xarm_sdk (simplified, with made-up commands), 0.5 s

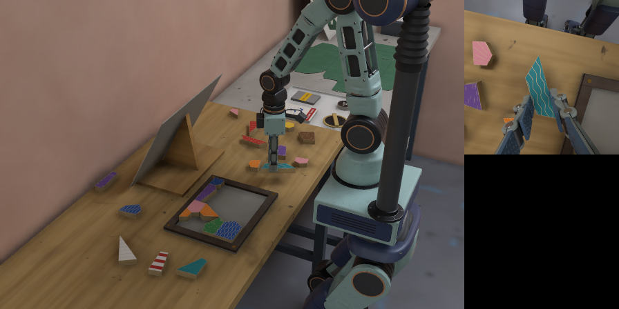R 308 -47 68, 0 -1 -100, -46 89 0, 28. Base. Camera -299 1390 1086, 39 -75 -54, -89 -46 -1
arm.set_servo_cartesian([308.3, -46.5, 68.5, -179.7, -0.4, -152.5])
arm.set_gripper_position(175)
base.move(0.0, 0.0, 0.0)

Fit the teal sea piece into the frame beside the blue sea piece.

arm.set_servo_cartesian([320.0, 78.5, 75.7, -180.1, -0.7, -117.5])
arm.set_gripper_position(140)
base.move(0.2, 0.2, 0.0)
